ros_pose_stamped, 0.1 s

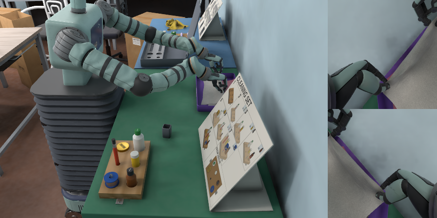R 681 -52 75, 31 3 -95, 95 9 31, 0, tips 11 33 103, 14 45 104, 6 38 53. L 683 144 75, 31 -3 -95, -95 11 -31, 0, tips 13 -32 104, 14 -45 105, 5 -38 53. Base. Camera 516 -1271 763, -8 84 -54, 100 7 -4
right_pose: {position: {x: 0.6811, y: -0.0523, z: 0.0750}, orientation: {x: 0.665, y: 0.730, z: 0.114, w: 0.106}}
right_gripper: {position: 0.0000}
right_thumb: {thumb_x: 0.0112, thumb_y: 0.0331, thumb_z: 0.1032}
right_index: {index_x: 0.0140, index_y: 0.0447, index_z: 0.1039}
right_middle: {middle_x: 0.0055, middle_y: 0.0376, middle_z: 0.0530}
left_pose: {position: {x: 0.6831, y: 0.1442, z: 0.0746}, orientation: {x: -0.659, y: 0.736, z: -0.115, w: 0.106}}
left_gripper: {position: 0.0000}
left_thumb: {thumb_x: 0.0128, thumb_y: -0.0317, thumb_z: 0.1039}
left_index: {index_x: 0.0138, index_y: -0.0448, index_z: 0.1047}
left_middle: {middle_x: 0.0055, middle_y: -0.0378, middle_z: 0.0530}
base: {forward: 0.0000, left: 0.0000, turn_left: 0.000}

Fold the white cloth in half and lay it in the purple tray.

right_pose: {position: {x: 0.7055, y: -0.0527, z: 0.0505}, orientation: {x: 0.661, y: 0.725, z: 0.145, w: 0.131}}
right_thumb: {thumb_x: 0.0139, thumb_y: 0.0382, thumb_z: 0.1016}
right_index: {index_x: 0.0149, index_y: 0.0404, index_z: 0.1024}
right_middle: {middle_x: 0.0055, middle_y: 0.0376, middle_z: 0.0528}
left_pose: {position: {x: 0.7072, y: 0.1420, z: 0.0501}, orientation: {x: -0.654, y: 0.731, z: -0.145, w: 0.131}}
left_thumb: {thumb_x: 0.0130, thumb_y: -0.0387, thumb_z: 0.1017}
left_index: {index_x: 0.0150, index_y: -0.0378, index_z: 0.1023}
left_middle: {middle_x: 0.0055, middle_y: -0.0377, middle_z: 0.0528}
base: {forward: 0.0001, left: 0.0000, turn_left: 0.000}
